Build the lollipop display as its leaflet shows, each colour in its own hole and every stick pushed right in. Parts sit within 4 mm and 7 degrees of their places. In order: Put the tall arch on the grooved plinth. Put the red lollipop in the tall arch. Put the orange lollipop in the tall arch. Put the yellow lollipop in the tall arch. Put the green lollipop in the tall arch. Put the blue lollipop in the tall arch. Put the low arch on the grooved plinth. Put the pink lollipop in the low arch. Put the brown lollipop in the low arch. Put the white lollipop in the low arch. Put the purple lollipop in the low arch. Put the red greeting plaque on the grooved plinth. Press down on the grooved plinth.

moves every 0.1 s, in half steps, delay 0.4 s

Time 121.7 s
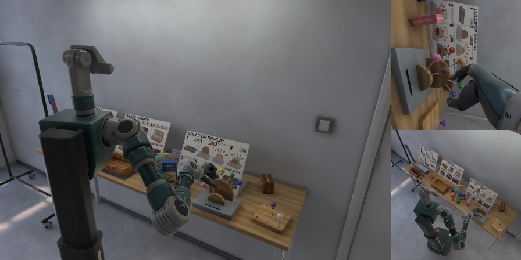C522 R529677524573568507504486599048t515516624i524579625m506579626r490540565l479539560e477639417

R580502446507520491500
R585510453505518492500
R590518460504516492500
R591524468502510495500
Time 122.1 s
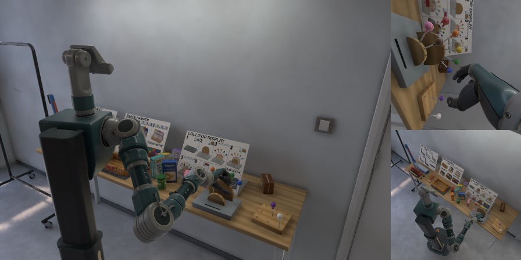C522 R544675508578563498519480596048t515516624i524579625m506579626r490540566l479539560e466641413

R591532474
R588538480499502498500
R584540484
R574538487
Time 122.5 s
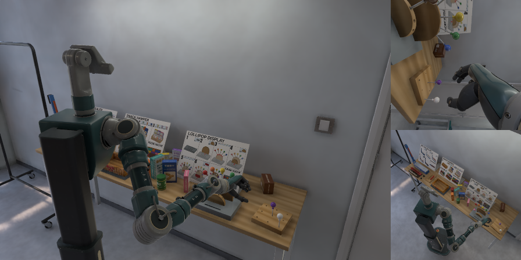C522 R567679497580559491528476593048t515516624i524579625m506579626r490540566l479539560e468645416

R559534491
R543530495
R531528497
R521522499
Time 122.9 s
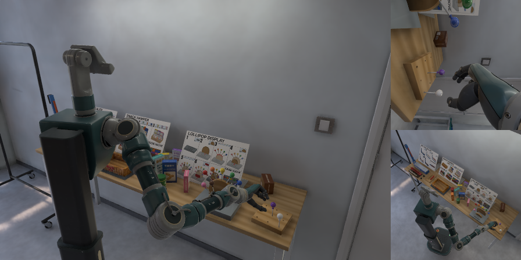C522 R583687494580559491529476593048t515516624i524579625m506579626r490540566l479539560e478645422

R508512499
hold
hold
hold
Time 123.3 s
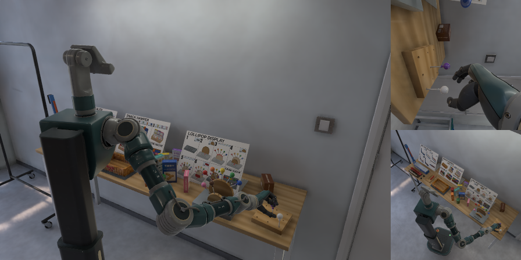C522 R591693493580559491529476593048t515516624i524579625m506579626r490540566l479539560e483647427

R509512501t500501500i500498500m500498499
R519526499t500507500i500493500m500492499
R522530500t500512500i500488500m500488500
R517524500i500488500m500489500
R506512500t500510500i500489500m500489500
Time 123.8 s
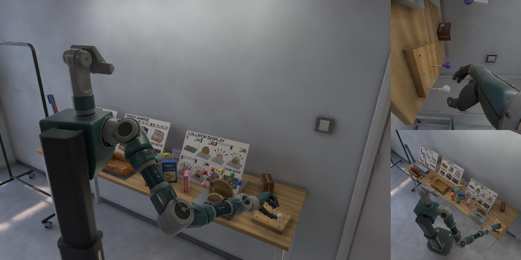C522 R592695493580559491529476593047t515516624i524578625m506578625r490540566l479539560e483647428

R500502500t500507500i499495500m500495500
Rt500502500i499496500m500496500
R498500501t501503499i499498499m500498499
Rt501509497i499495498m500495498r500500497l501501498
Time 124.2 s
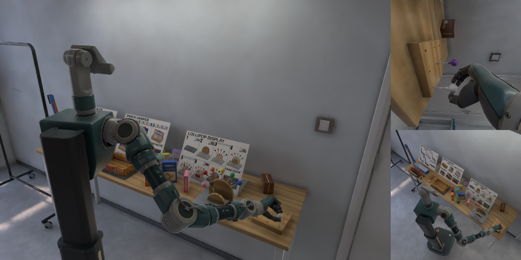C522 R596700493580559491529476593020t515528624i524563625m506564625r490540566l479539560e486649432

Rt502516495i499493497m500493496
Ri499493498m500494497r500500497l501500497
Rt501515496i499492498m499492497r500500497l501500497
R498494501
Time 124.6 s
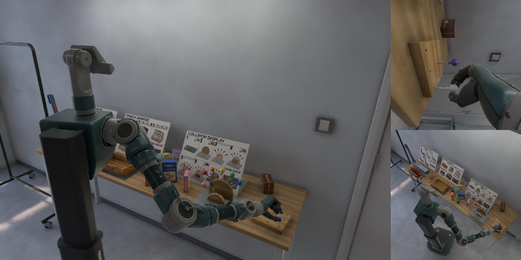C522 R596700493580559491529476593018t515529624i523562625m506563625r490540564l479539559e486649433

R496474500i499491498r500500497l500500498
R492452501r500500497l500500498
R473436514503492501500
R453430528504484505500i499492497r500501498l500501498
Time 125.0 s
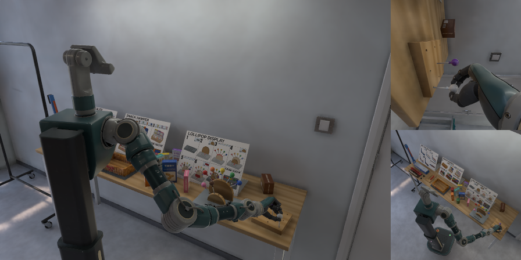C522 R596700492580559491529476593017t515530624i524562625m506562625r490540561l479539556e486649432

R438430538505478507500
R429436544505474509500
R423446550505472509500i498493498r499501499l500501498
R420458554505472509500
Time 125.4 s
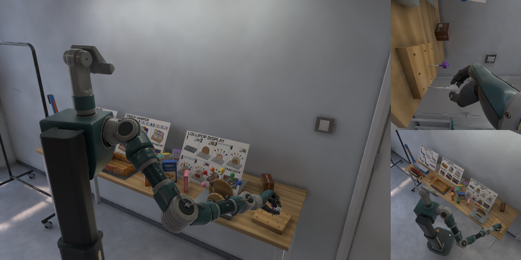C522 R591688496580560496524475594017t515530624i524561625m506562625r490540558l479540553e487639424

R423472552505474509500e506464487
R431484549505478507500r500501499l500501499e500488494
R429492550507478506500e497500499
R420498556505476509500t500512496i499494498m501494498r500502499e503498501
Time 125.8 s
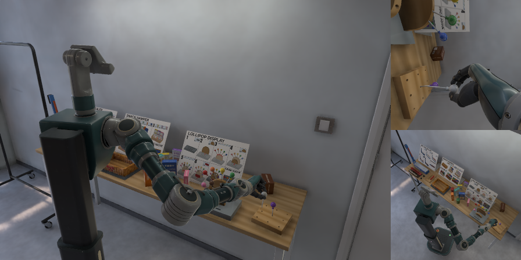C522 R572676508574566516504472596017t515530624i524561625m505562625r490541557l478541551e489624416

R416498560505474509500t500511497m501495498e510492505
R414500560505474509500t500510497i499495498e518488508
R420504556505476509500t500512497i499494498e517496511
R430510548505478507500t500513496m499494497e499528513
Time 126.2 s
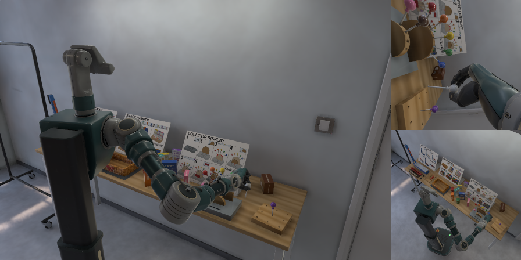C522 R555675520565569531489468594017t515530624i524562625m506562625r490543556l478542550e487624415

R445516540502484506500t500514496i499493498m499493497e480556516
R458522531501490504500e468572516
R475522518t501515496e475552514
R488512509500500500500i499493498e488526507
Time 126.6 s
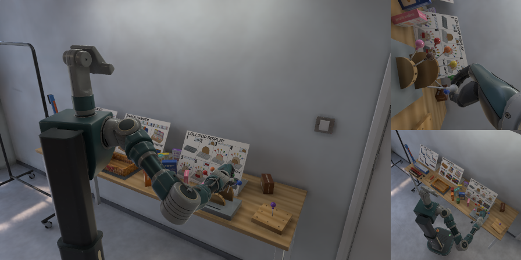C522 R540677531555571544475464590017t515530624i524562625m506562625r490543556l478542550e488626416

Re495512504
hold
hold
hold
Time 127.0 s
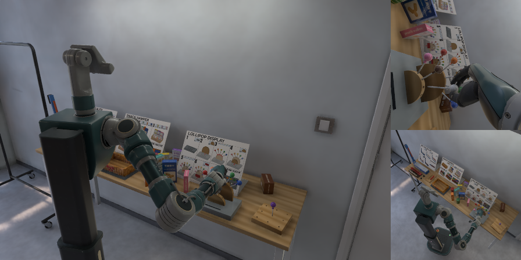C522 R535681533553571545473463589017t515530624i524562625m506562625r490543556l478542550e483636419

hold
R497498503
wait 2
R494498502496498500500
R494500502491498499500e510494503
